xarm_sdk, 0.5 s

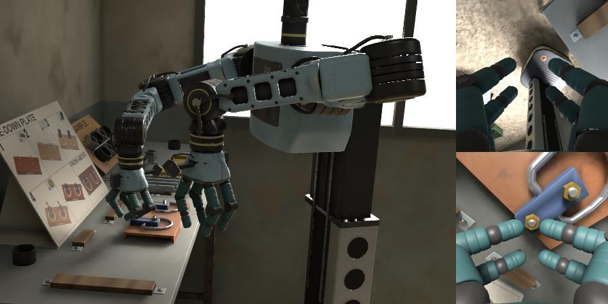R 424 -52 34, 0 0 -100, -48 88 0, 13, tips 19 -15 109, 19 14 109, -19 14 109, -19 -14 109. L 341 337 170, 0 1 -100, 47 -88 -1, 33, tips 19 25 131, 19 -25 131, -19 -25 131, -19 25 131. Base. Camera 591 1291 546, -28 -93 -24, -96 28 4
right.set_servo_cartesian([424.4, -52.1, 34.1, 179.8, 0.2, -151.5])
right.set_gripper_position(99)
right.move_thumb(18.6, -14.8, 108.9)
right.move_index(18.6, 14.4, 109.0)
right.move_middle(-18.6, 14.2, 109.1)
right.move_ring(-18.6, -14.5, 108.9)
left.set_servo_cartesian([340.6, 336.8, 170.5, -179.4, 0.0, 28.1])
left.set_gripper_position(252)
left.move_thumb(18.8, 24.8, 131.1)
left.move_index(18.6, -24.5, 131.4)
left.move_middle(-18.6, -24.9, 130.9)
left.move_ring(-18.6, 24.5, 131.2)
base.move(0.0, 0.0, 0.0)

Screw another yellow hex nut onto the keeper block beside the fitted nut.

right.set_servo_cartesian([405.7, -42.3, 33.1, 179.7, 0.1, -80.8])
right.set_gripper_position(100)
right.move_index(18.6, 14.5, 108.9)
right.move_middle(-18.6, 14.4, 109.2)
right.move_ring(-18.6, -13.8, 109.0)
left.set_servo_cartesian([340.5, 336.8, 170.5, -179.4, 0.0, 28.1])
left.set_gripper_position(253)
left.move_thumb(18.8, 24.4, 131.1)
left.move_index(18.6, -24.6, 131.3)
left.move_middle(-18.6, -25.6, 130.8)
left.move_ring(-18.6, 24.7, 130.7)
base.move(0.1, 0.2, 0.0)
